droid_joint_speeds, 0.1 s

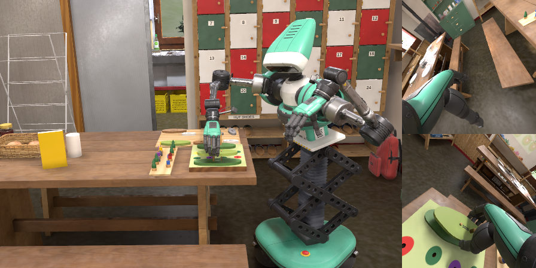R joints 114 31 -105 100 99 -42 -4, 514 46 84, 0 0 -100, 33 94 0, 54, tips 15 13 125, 21 82 125, 4 81 125, -12 79 122, -28 77 110. L joints -26 71 85 105 88 -98 -4, 374 544 284, -1 0 -100, -100 0 1, 96, tips 15 12 123, 21 -106 124, 4 -106 125, -13 -107 122, -28 -104 102. Torso joints 152. Base. Camera 1088 1705 693, -28 -92 -29, -95 30 -3

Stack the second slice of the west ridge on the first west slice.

[-0.11, -0.03, -0.04, -0.04, -0.10, 0.08, 0.00, 0.60, 0.000, 0.000, 0.000, 0.000, 0.000, 0.000, 0.000, 0.000, 0.000, 0.000, 0.000, 0.000, 0.000, 0.000, 0.000, 0.00, 0.00, 0.00, 0.00, 0.00, 0.00, 0.00, 0.00, 0.000, 0.000, 0.000, 0.000, 0.000, 0.000, 0.000, 0.000, 0.000, 0.000, 0.000, 0.000, 0.000, 0.000, 0.000, 0.000, 0.000, 0.000, 0.00]
